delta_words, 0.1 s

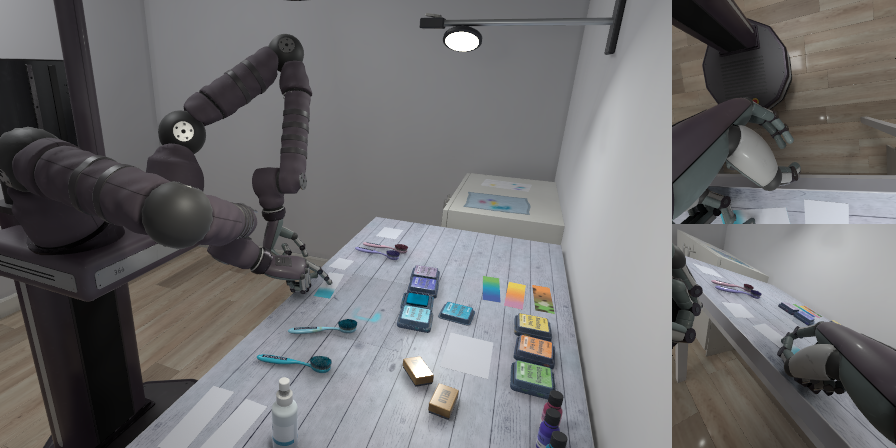R -74 556 1016, 29 92 27, 94 -33 10, 0, tips 35 89 105, 29 117 141, 6 32 67, -9 29 61, -22 31 56. L -97 528 1172, 70 71 9, 70 -70 9, 30, tips 15 -19 139, 23 -65 141, 6 -65 140, -9 -32 70, -22 -31 63. Camera 541, 1 34 94, 100 -2 0

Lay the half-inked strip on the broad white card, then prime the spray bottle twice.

R down 12 near 2 ccw 1 tipleft 1t500500500i500500500m500500500r500500500l500500500 L right 0 close 1t500500500i500500500m500501500r500500500l500500500
